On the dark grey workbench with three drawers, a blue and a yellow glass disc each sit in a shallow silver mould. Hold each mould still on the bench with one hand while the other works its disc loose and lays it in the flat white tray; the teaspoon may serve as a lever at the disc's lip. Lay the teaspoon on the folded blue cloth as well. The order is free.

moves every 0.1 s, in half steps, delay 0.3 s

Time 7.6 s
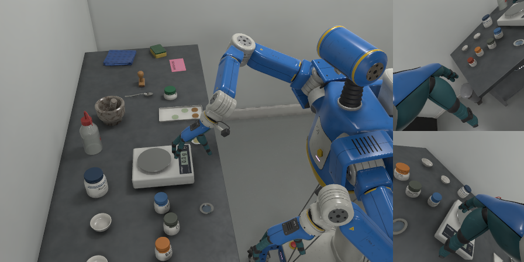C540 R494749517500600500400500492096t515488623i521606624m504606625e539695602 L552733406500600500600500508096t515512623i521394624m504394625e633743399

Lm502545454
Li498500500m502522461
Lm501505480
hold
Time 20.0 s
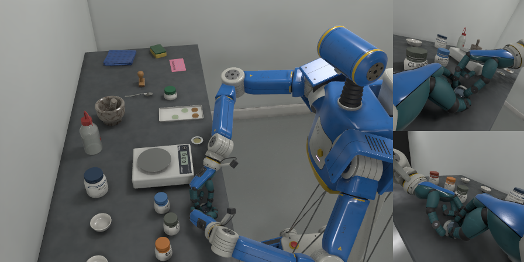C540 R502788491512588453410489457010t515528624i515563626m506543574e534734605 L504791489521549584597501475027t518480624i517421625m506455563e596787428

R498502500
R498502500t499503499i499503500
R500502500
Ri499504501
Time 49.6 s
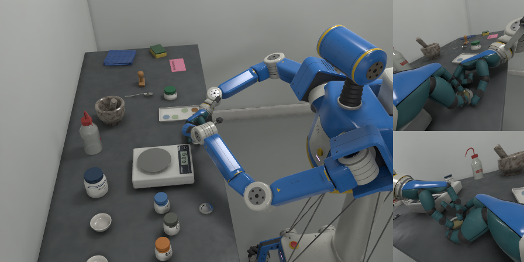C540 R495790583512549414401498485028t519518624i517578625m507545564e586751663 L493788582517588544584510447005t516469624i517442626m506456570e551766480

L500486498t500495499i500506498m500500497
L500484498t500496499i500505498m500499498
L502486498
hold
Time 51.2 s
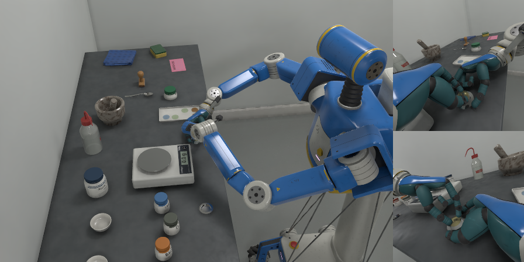C540 R495790583512549414401498485028t519518624i517578625m507545564e586751663 L493786582517588544584510447006t515471624i516443625m506456566e550765480

R504508498t500495500i500505500 L504440484500496500500
Rt498491500i499508500m500499503 L505436470502492500500e488470468
R504504496t496491500i498509500m500499506 L507440459502490500500
R502500496t494491500i497510500m500500506 L508450445500486500500t500494499i501505499
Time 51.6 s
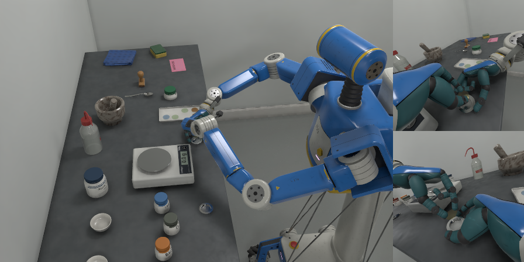C540 R495791584512549414401498485030t520516624i518579625m507545564e586751663 L493777581517588544585510448006t515471624i516443625m506456566e548762479

R502494500t493493500i497508500m500500506 L511462437500484500500t500495499
R501480510t493494500i496506499m500500505 L514472431500482500500t500494499
R500464520t493496500i496503499 L514476427500480500500
R498446536502500500500t499502500i499500500 L515478425500480498500t501494498i501506498
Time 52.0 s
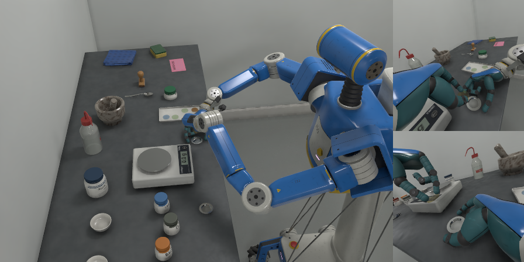C540 R495790584512549414401499485043t518508624i516588626m507544570e586750663 L495767571512588546589511456006t515470624i516442625m506456566e548758469

R497436546506498501500t502509500i501494501m500500499 L515476425500480500500t501493498i501508498m500499499
R496422552516498502500t503501500i502497500m500500501 L517478423500480500500t501492498i501509497m500499498
R494412548522496505500t502503500i501493500m500500499 L517480423500478500500t501490498i501510497m500499498
R497418542524496505500i501500500m500500501e501428506 L515480423500478498500t501489497i502510496m500500498
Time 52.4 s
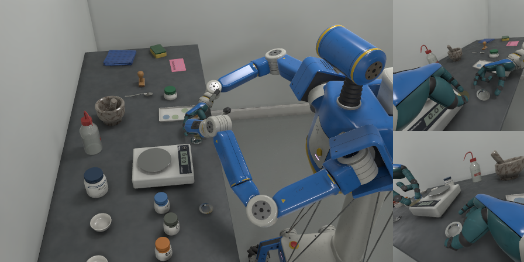C540 R494783589513550415401499485046t513506624i514590625m507544574e588746664 L497763558506588547594510468006t515470624i516442626m506456566e550760461

R499438530520496504500t501506500i501496500m500500499e500444502 L514478427500480500500e513498475
R500462518t500499500i500501500m500500501 L513482437500484500500e517492458
L512488451500488500500t501490497m500500499
L505490470500492500500t500492498i500508497
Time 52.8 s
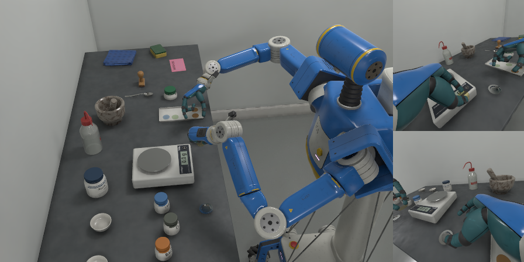C540 R493768599513562423402499483039t515510624i515585625m507544574e589732667 L499759543499588548598510483006t515470625i517443626m507455564e554761450

Lt500495499i499505499
Lm500500502
Lm500500503
Li501505498
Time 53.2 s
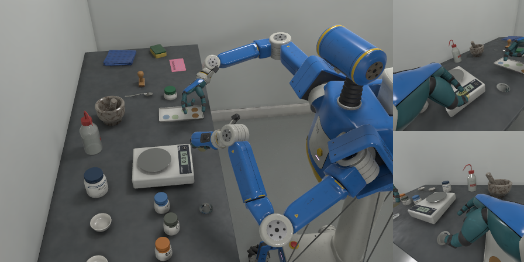C540 R493765601513565425402499482040t515509624i515585625m507544574e589728667 L501757534495588548599511491006t515470624i516443625m507455563e557760443

hold
hold
R502496496 L504496496
hold
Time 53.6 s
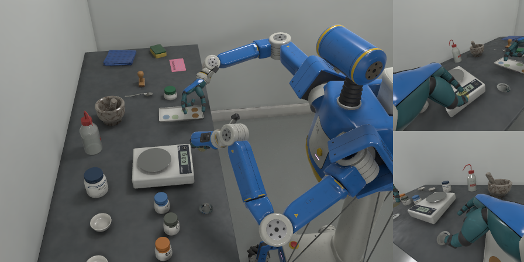C540 R493765601513565425402499482041t515509624i515585625m507544574e589728667 L500757535495588548599511491006t515470625i516443626m507455566e557760443

hold
hold
B500498500
B501493502
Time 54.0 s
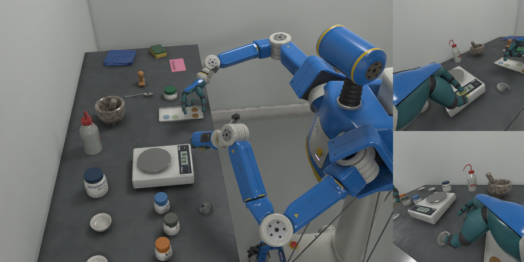C540 R493765601513565425402499482041t515509624i515585625m507544574e589728667 L501757534495588548599511491006t515470625i516443625m507455566e557760443

B502485503
B503476505
B503468507
B504460508
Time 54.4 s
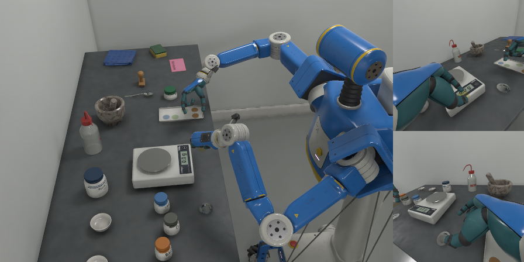C540 R492764602514565425402499481041t515509624i515585625m507544574e588728670 L500757535495587548599511491006t515470625i516443625m507455566e557760445

B506454509
R501500506500500500500 B507449511
R500500502 B507443512
B507440512
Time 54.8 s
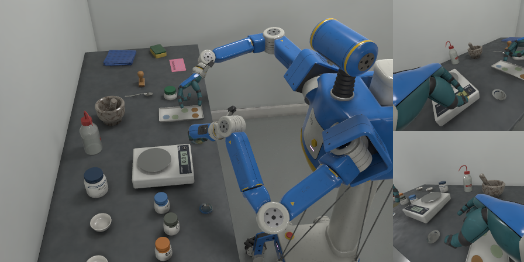C540 R487765616515565425402499479041t515509624i515585625m507544574e581728685 L497757550494588548599511494006t515470625i516443625m507455566e556760460

B508435513
B508434514
B508431514
B509431514
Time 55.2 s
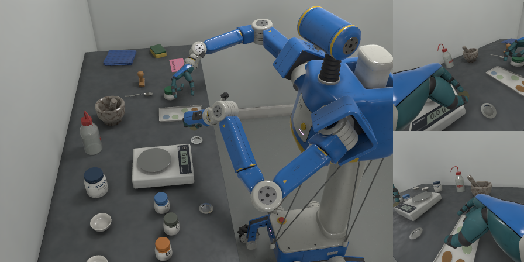C540 R479765636518565426403499475041t515509624i515585625m507544574e570728709 L491757570492588547599511497006t515470625i516443625m507455566e553760483

B509432514
B508434514
B508436513
B508438513
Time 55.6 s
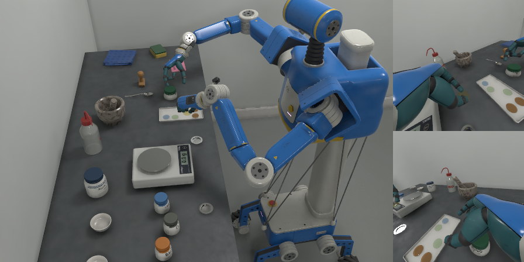C540 R468765659522565427404499471041t515509624i515585625m507544574e556728735 L483757595490588547599511502006t515470625i516443625m507455566e549760509

B507443512
B506448511
B505454509
B504460508
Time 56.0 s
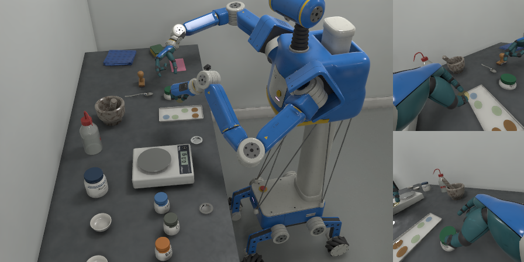C540 R457765680525565428406499467041t515509624i515585625m507544574e543728759 L475757615488588546599510506006t515470625i516443625m507455566e545760532

B504468507
B503476505
B502484503
B501492502
